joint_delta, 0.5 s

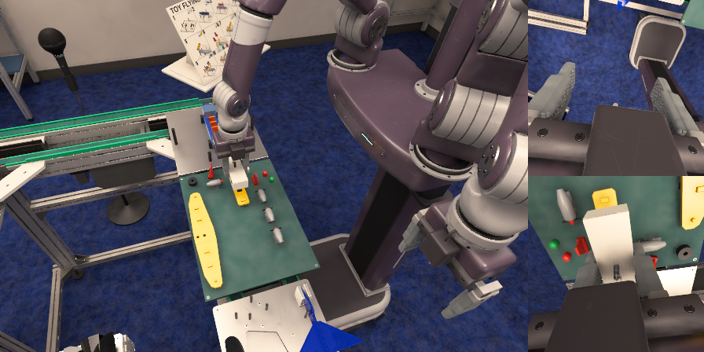R joints -18 38 27 95 1 20 -73, 423 -69 1026, 0 0 -100, 100 0 0, 39. L joints 48 0 15 122 0 43 -48, 252 400 1234, 0 0 -100, 0 -100 0, 94. Torso joints 906. Base. Camera 563 522 1685, -23 -62 -75, -95 32 3

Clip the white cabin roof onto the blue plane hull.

R691498482551482468331494 L500491515492499501500500 B500500500
